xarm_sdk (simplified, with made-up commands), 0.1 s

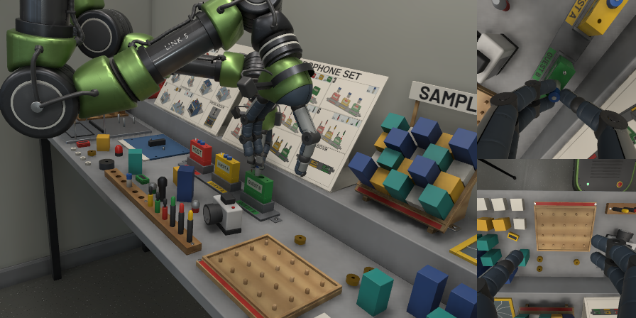R 329 -399 272, 0 0 -100, -10 99 0, 83, tips 0 -50 145, 12 50 147, -12 50 147. L 545 -121 122, -3 -2 -100, 89 45 -4, 3, tips 0 11 145, 12 -9 146, -12 -9 146. Base. Camera -111 -848 501, 59 73 -36, 79 -60 8
right.set_servo_cartesian([328.6, -398.8, 271.9, -179.9, -0.1, -174.1])
right.set_gripper_position(559)
right.move_thumb(0.0, -50.2, 145.4)
right.move_index(11.5, 49.8, 146.7)
right.move_middle(-11.5, 49.7, 146.7)
left.set_servo_cartesian([544.8, -120.9, 121.9, -177.6, 0.2, 117.0])
left.set_gripper_position(20)
left.move_thumb(0.0, 11.4, 144.7)
left.move_index(11.5, -9.0, 146.3)
left.move_middle(-11.5, -8.5, 145.9)
base.move(0.0, 0.0, 0.0)

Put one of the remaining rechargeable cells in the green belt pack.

right.set_servo_cartesian([328.4, -398.7, 272.0, -179.9, 0.0, -174.1])
right.set_gripper_position(561)
right.move_thumb(0.0, -49.9, 145.4)
right.move_index(11.5, 50.1, 146.7)
right.move_middle(-11.5, 50.1, 146.7)
left.set_servo_cartesian([545.3, -121.1, 115.1, -177.6, 0.3, 117.1])
left.set_gripper_position(1)
left.move_thumb(0.0, 6.9, 142.9)
left.move_index(11.5, -4.1, 144.4)
left.move_middle(-11.5, -5.0, 144.4)
